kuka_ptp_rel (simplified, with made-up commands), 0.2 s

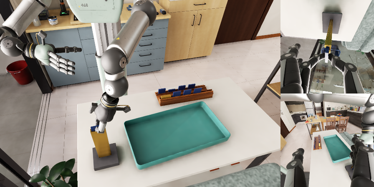R joints 36 43 -26 109 -66 26 137, 486 -45 440, -5 96 -26, 100 6 2, 126, tips 0 -75 145, 23 74 147, 0 74 147, -23 74 147. L joints 87 7 -104 34 -66 30 -44, 710 61 264, 1 -40 -92, 98 20 -8, 2, tips 0 9 144, 23 -78 145, 0 -10 146, -23 -78 145. Torso joints 927. Camera 1131 227 843, -73 1 -69, 1 100 0

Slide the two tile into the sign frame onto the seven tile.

L: PTP_REL {A1 0.05, A2 -0.02, A3 -0.02, A4 -0.04, A5 -0.04, A6 0.05, A7 -0.01}
L: GRIP(2.7)
L: SET_thumb({thumb_x 0.0, thumb_y 7.0, thumb_z 3.0})
L: SET_middle({middle_x 0.0, middle_y -12.7, middle_z 5.6})
